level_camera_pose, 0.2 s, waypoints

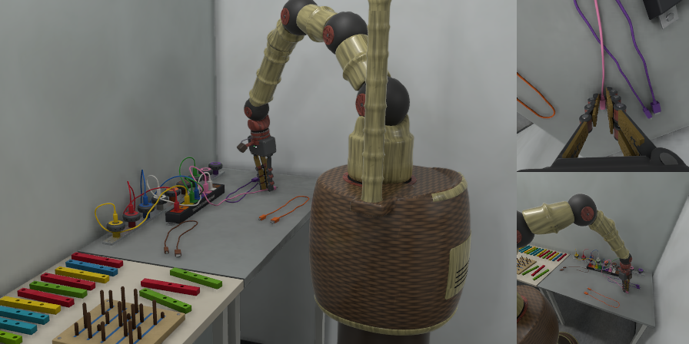R 31 712 2298, 14 98 12, -61 -1 79, 14. Base. Camera 734, 0 28 96, 100 0 0
R508678824514598512439499579014 B500500500

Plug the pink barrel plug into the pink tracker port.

R508678824514598511439500579000
